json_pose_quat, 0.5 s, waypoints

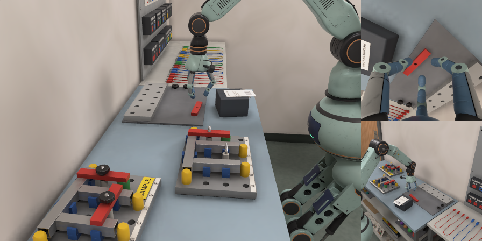R 504 20 944, 1 -1 -100, 99 10 1, 45, tips 0 -31 146, 26 16 146, -26 15 147. Base. Camera 425 1221 1370, 11 -91 -41, -99 -12 0
{"arm": {"position": [0.504, 0.020, 0.944], "rotation": [0.005, 0.670, 0.743, -0.001], "gripper": 0.045, "thumb": [0.000, -0.031, 0.146], "index": [0.026, 0.016, 0.146], "middle": [-0.026, 0.015, 0.147]}, "base": [0.000, 0.000, 0.000]}

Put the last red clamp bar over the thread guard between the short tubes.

{"arm": {"position": [0.512, -0.020, 0.910], "rotation": [0.005, 0.743, 0.669, 0.002], "index": [0.027, 0.016, 0.146], "middle": [-0.027, 0.016, 0.147]}}
